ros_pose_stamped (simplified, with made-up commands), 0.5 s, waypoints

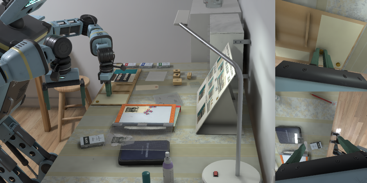R 438 -337 253, -2 -2 -100, -94 -35 2, 110. L 417 272 24, -1 0 -100, 0 -100 0, 14. Base. Camera 936 -1486 808, -19 90 -40, 98 17 -7
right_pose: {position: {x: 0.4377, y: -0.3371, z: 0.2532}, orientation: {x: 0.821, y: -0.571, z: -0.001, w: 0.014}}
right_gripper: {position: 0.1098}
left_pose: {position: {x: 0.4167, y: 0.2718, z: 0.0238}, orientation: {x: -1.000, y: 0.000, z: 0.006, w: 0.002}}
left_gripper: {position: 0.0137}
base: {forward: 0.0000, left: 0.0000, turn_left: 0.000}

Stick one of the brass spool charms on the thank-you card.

right_pose: {position: {x: 0.4377, y: -0.3368, z: 0.2536}, orientation: {x: 0.821, y: -0.571, z: 0.000, w: 0.014}}
right_gripper: {position: 0.1100}
left_pose: {position: {x: 0.4562, y: 0.4113, z: 0.0460}, orientation: {x: -1.000, y: -0.004, z: 0.004, w: 0.002}}
left_gripper: {position: 0.0000}
base: {forward: 0.0001, left: 0.0000, turn_left: 0.000}
